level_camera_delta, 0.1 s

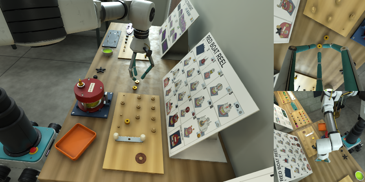R 34 486 629, 0 100 0, -99 0 12, 29, tips 0 -21 200, 18 10 200, -18 10 199. Base. Camera 530, 4 68 73, 100 -6 0

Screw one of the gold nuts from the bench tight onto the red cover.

R499514499500500500501t500500500i500500500m500501500 B500500500
